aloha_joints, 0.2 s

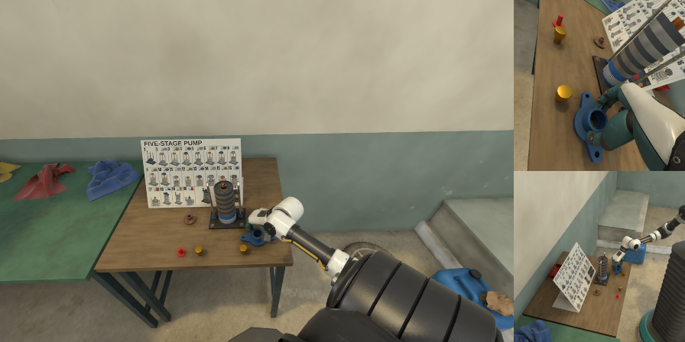R joints -10 35 102 40 -53 -10, 399 -373 36, 0 0 -100, 97 25 0, 39, tips 15 19 125, 24 73 126, 6 74 125, -10 40 66, -22 39 59. Torso joints 444. Base. Head -42 41. Camera 53 -61 756, 57 -50 -65, -67 -75 0
[-0.176, 0.604, 1.783, 0.691, -0.926, -0.171, 0.41, 0.015, 0.019, 0.125, 0.024, 0.073, 0.126, 0.006, 0.074, 0.125, -0.010, 0.040, 0.066, -0.022, 0.039, 0.059, 0.444, 0.000, 0.000, 0.000, -0.728, 0.709]

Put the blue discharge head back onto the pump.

[-0.176, 0.604, 1.783, 0.692, -0.926, -0.172, 0.23, 0.017, 0.039, 0.119, 0.023, 0.066, 0.123, 0.006, 0.067, 0.123, -0.010, 0.040, 0.063, -0.021, 0.039, 0.056, 0.444, 0.000, 0.000, 0.000, -0.727, 0.709]
